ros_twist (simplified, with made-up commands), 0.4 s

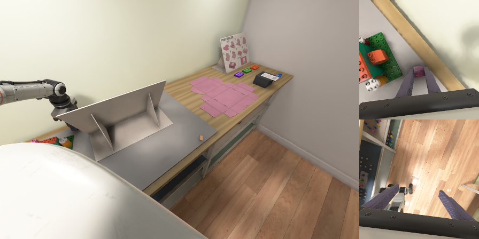R 331 -361 306, 0 0 -100, -16 -99 0, 128. L 254 779 31, -9 24 -97, 79 60 8, 31. Base. Head 30 46. Camera 140 40 564, 60 35 -72, 50 -87 0

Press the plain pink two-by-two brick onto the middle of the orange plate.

right_twist: {linear: {x: 0.000, y: 0.000, z: 0.000}, angular: {x: 0.00, y: 0.00, z: 0.00}}
right_gripper: {position: 0.128}
left_twist: {linear: {x: 0.000, y: 0.000, z: 0.134}, angular: {x: 0.00, y: 0.00, z: 0.02}}
left_gripper: {position: 0.000}
cmd_vel: {linear: {x: 0.000, y: 0.000}, angular: {z: 0.000}}
head: {pan: 0.00, tilt: 0.00}
